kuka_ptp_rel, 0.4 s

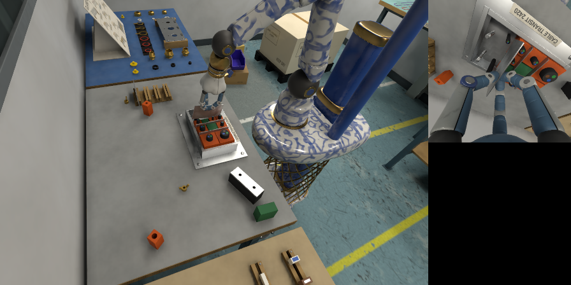R joints 5 2 -2 125 -4 44 -94, 422 -57 129, 14 -7 -99, 0 100 -7, 0, tips 0 -9 146, 6 4 146, -5 4 146. Torso joints 528. Base. Camera 653 561 705, -26 -59 -77, -94 33 7

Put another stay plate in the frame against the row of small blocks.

PTP_REL {A1 0.04, A2 0.83, A3 -0.02, A4 0.83, A5 0.08, A6 -0.87, A7 -0.07}
GRIP(0.8)
